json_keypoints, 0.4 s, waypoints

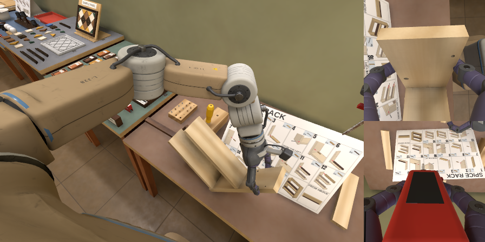R 463 -152 506, 24 1 -97, 10 99 4, 34, tips 0 -27 145, 0 24 146. L 392 -47 217, -5 -47 -88, -99 11 0, 72, tips 0 45 146, 0 -44 146. Base. Camera 85 40 710, 57 35 -74, 52 -86 0
{"right": {"points": [434.3, -153.0, 622.6, 460.5, -178.6, 505.1, 465.8, -124.5, 507.1], "thumb": [0.0, -26.9, 144.6], "index": [0.0, 24.1, 145.8]}, "left": {"points": [398.5, 9.5, 322.4, 346.2, -41.5, 216.6, 437.8, -52.1, 216.6], "thumb": [0.0, 44.7, 145.6], "index": [0.0, -44.1, 146.0]}, "base": [0.0, 0.0, 0.000]}

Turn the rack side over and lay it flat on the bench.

{"right": {"points": [434.3, -153.4, 623.2, 461.2, -171.5, 506.0, 465.0, -132.3, 507.4], "thumb": [0.0, 13.3, 124.4], "index": [0.0, -27.1, 110.7]}, "left": {"points": [393.0, -36.4, 286.9, 348.1, -88.9, 181.4, 424.8, -97.6, 181.4], "thumb": [0.0, 0.7, 132.5], "index": [0.0, 17.9, 117.1]}}
